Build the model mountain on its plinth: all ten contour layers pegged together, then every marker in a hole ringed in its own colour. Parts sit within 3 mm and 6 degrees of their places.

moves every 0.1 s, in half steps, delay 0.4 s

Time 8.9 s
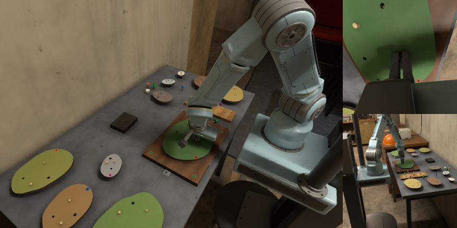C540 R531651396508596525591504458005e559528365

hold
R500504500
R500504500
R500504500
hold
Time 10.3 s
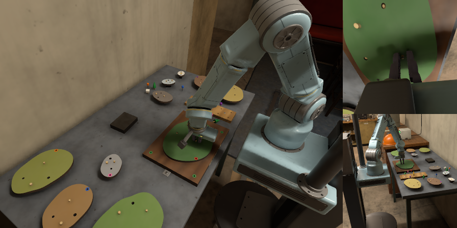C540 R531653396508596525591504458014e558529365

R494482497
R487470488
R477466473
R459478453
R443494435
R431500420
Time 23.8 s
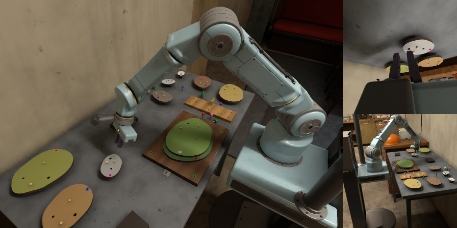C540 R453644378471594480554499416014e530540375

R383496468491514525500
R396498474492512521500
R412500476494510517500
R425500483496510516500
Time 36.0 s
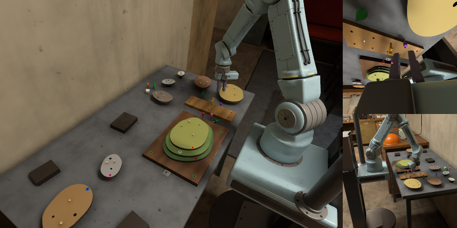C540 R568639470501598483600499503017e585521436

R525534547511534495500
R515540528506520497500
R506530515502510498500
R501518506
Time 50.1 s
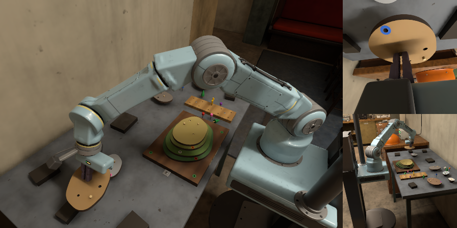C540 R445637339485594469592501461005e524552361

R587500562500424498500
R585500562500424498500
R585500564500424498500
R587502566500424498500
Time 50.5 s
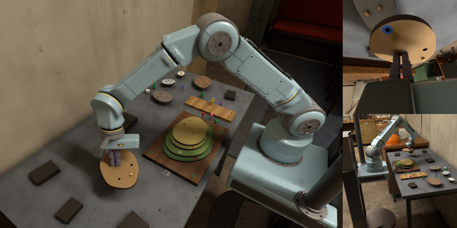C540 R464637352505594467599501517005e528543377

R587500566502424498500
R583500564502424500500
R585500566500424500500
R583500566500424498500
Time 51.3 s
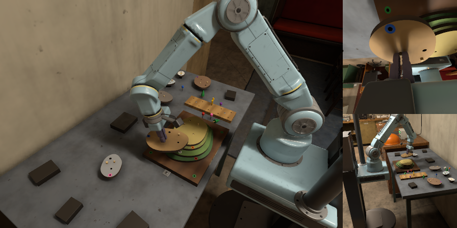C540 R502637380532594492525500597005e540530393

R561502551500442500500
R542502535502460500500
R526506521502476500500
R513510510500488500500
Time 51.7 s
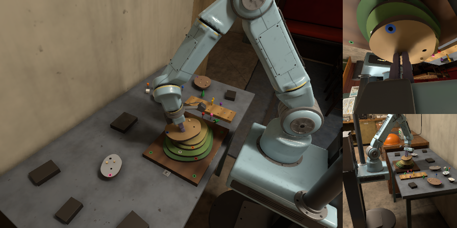C540 R519637394533594510470500595005e549523396

R504512502500496500500
R500508500
hold
hold
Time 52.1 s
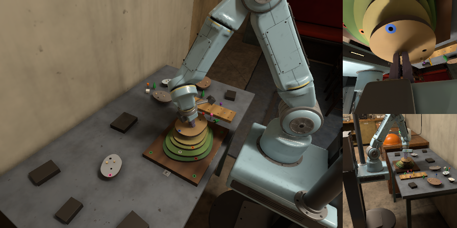C540 R527638400528594519445499584005e555519397

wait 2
R500500500500498500500
R500500500500496498500
R500502500500492498500
R498504500500488498500
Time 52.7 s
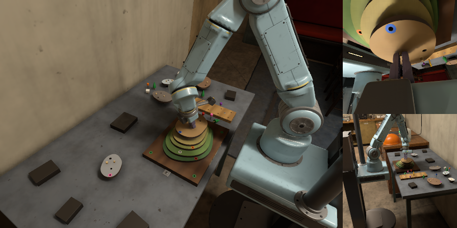C540 R528639401528594520445499583005e554520397

R500504500500488498500
R500504500500488500500
R500502500500490500500
R500502500
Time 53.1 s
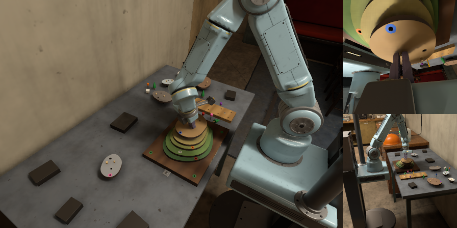C540 R528640401528594521441500581005e553520397

R500504500
R500506500
R500508500
R500508500
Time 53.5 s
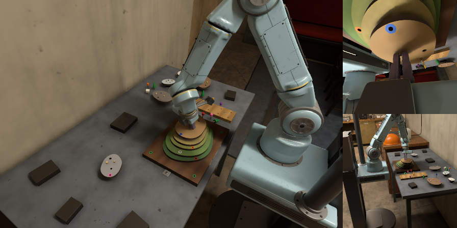C540 R527640401527594523435500576005e552520397

R500508500
R500506500
R500504500
hold
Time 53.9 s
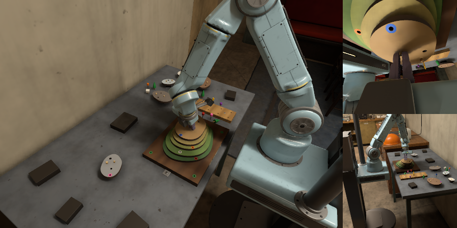C540 R527642401527594523435500576005e551521397

R500502500
hold
hold
R500502500500498500510
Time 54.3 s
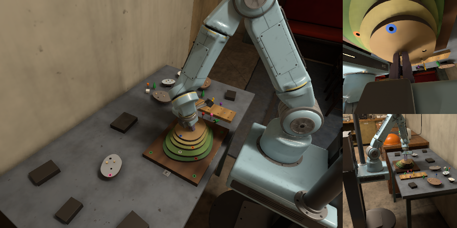C540 R527643401527594523435500576005e550522397

R502500500500498500508
R502500500500500500500
hold
hold
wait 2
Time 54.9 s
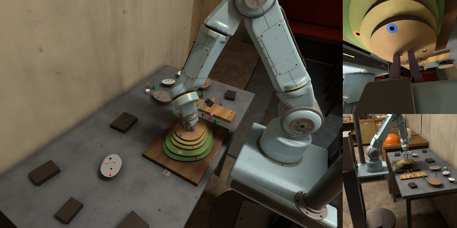C540 R528643401527594523434500575014e550522397

R500490498
R502482496500500500503
R504476498
R504476502500502500500
R504484515500510500500
R509494529498522502500
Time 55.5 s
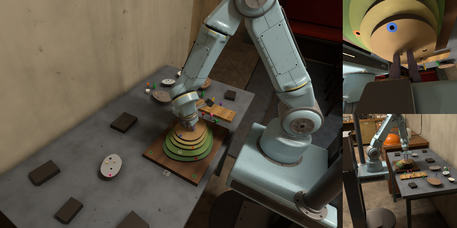C540 R528642400527594523434500575014e551521397

R516500552496538504500
R524502573497552506500
R526502590497564508500
R527500600497572510500
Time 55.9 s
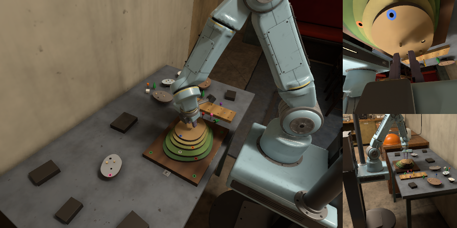C540 R529638401527594522437500578017e555518397

R528500606499576510500
R528500606501576510500
R528500606503576510500
R528500606503574510500e536510558
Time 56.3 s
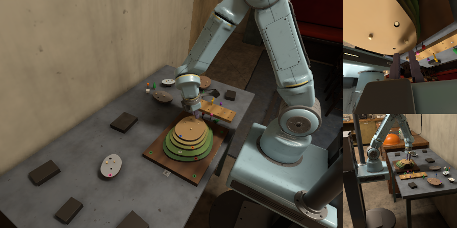C540 R533638417529595509470500595017e560518407

R526500608505576509500e534512556
R526500610507576509500
R526500610509576507500
R527502612509576507500
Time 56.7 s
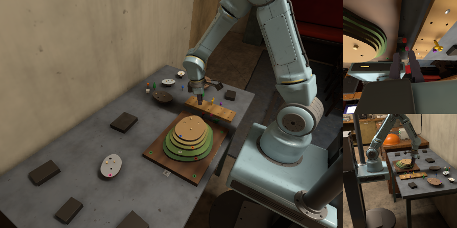C540 R540638440522597494528500596017e567519420

R526502610509574505500
R527500612510576503500
R527502612510576503500
R530506610512572501500
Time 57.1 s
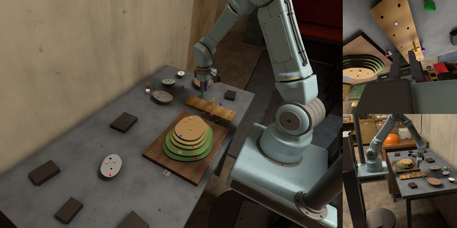C540 R546638464510599489576499564017e574522431

R527518598510566499500
R521532583508558499500
R515542562506542499500
R510544539504524498500
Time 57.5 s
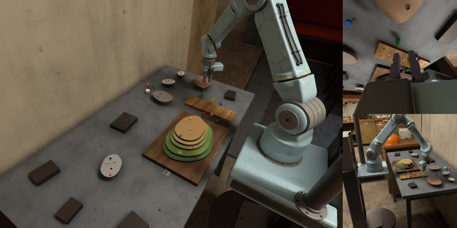C540 R553638489502600493599499512017e575528440

R506532517502512500500
R502518504502504500500
R500506500
hold
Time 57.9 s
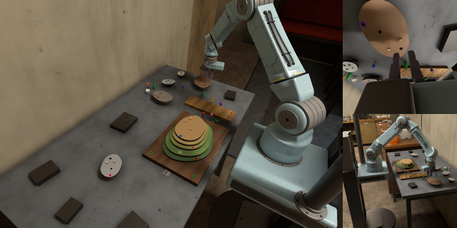C540 R558644508501600499595499469017e572537449

hold
hold
hold
hold
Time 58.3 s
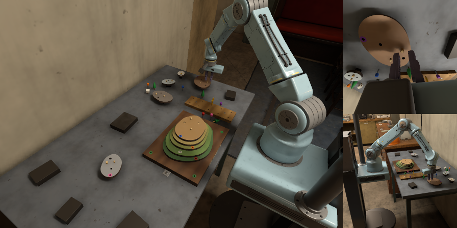C540 R558649510501600500593499464017e571541452

R500504500
R500510500
R500514500500500502500
R500514500
R502514500
R500510500
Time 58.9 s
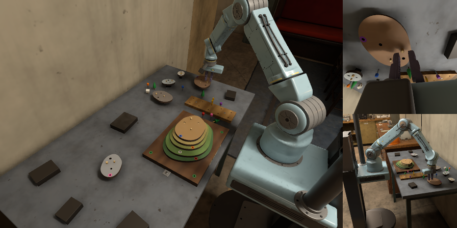C540 R558649510501600500593499464017e571541452

R500506500
hold
hold
hold
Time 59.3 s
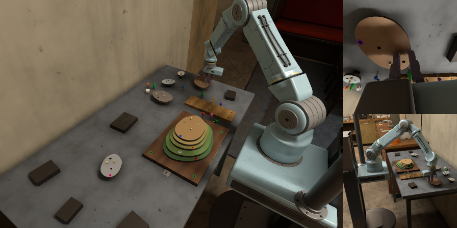C540 R558652510501600500593500464017e571543453

R500500500500500500483
hold
hold
hold
hold
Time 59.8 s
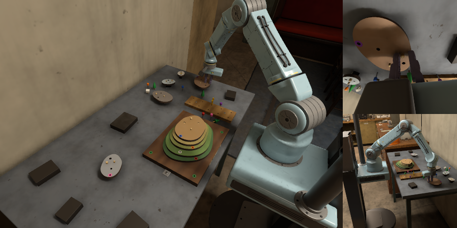C540 R558653510500600500593500464017e571543454

hold
hold
hold
R500492500
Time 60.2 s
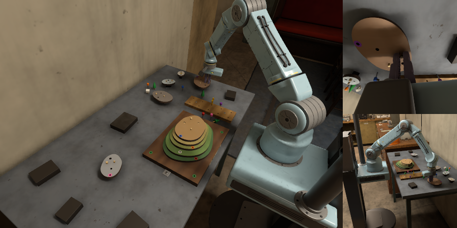C540 R558653510500600500593500464007e571543454

R500482500
R497460494500496500500
R494440485500490500500
R488432466500474500500
R482436446500454500500
R471456418500434500500
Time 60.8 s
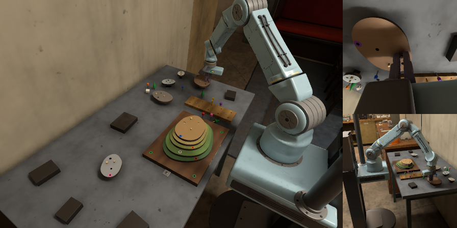C540 R558650510501600500593499464007e571542453

R466480397500418500500
R461494387500408500500
R459496383500406500500
R459498383498404500500
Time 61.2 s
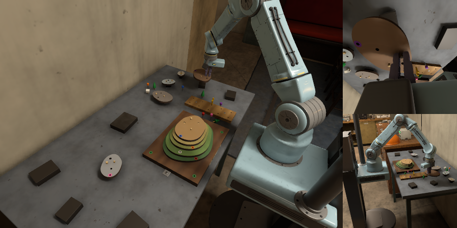C540 R555636500500600501600500490007e574531444

R459500383498404500500
R461500381500404500500
R459500381500404500500
R459500383500406500500
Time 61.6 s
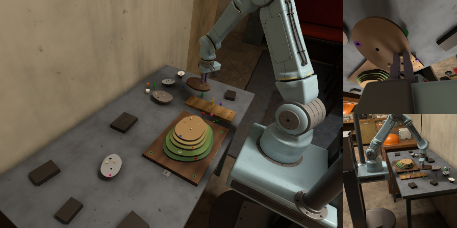C540 R546635475500600500583500556007e576522433

R461500383498406500500
R461498383498404500500
R461500387500408500500
R464500397500416500500
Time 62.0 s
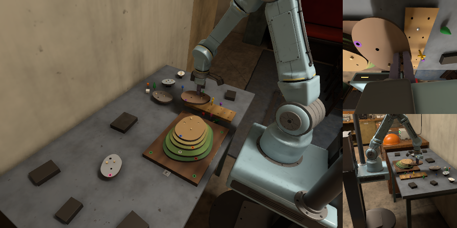C540 R537635449501600500523500597007e576517423

R470500412500428500500
R479502437498450500500
R486506460498470500500
R494510483500486500500
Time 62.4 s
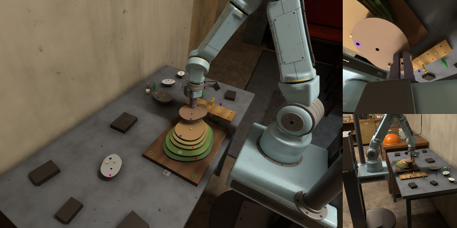C540 R528635424501600501453500588007e572515415

R499512494
R500508500
R500502502498500500500
R500500500
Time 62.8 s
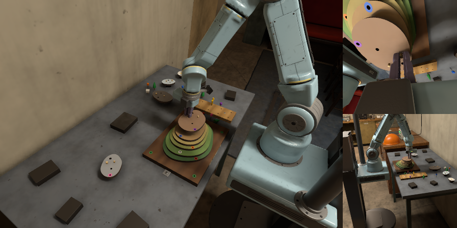C540 R523636412501600501426500567007e568515412

hold
hold
hold
R500502502
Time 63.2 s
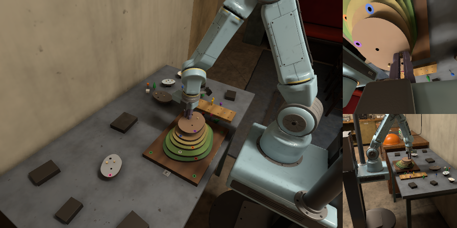C540 R523637411501600500425501566007e566516412

R498504502500502502500
R498506502
R498506500
R500506500
R500506500
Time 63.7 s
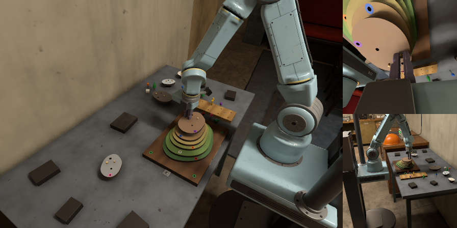C540 R523638411501600500425501567007e566516412

R500508500
R500510500
R500508500
R500504500
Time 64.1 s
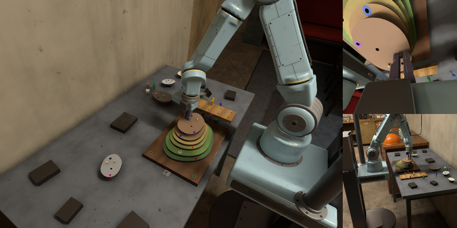C540 R523639412500600500426500567007e565517413

R500504500
hold
hold
R500502500500500500510
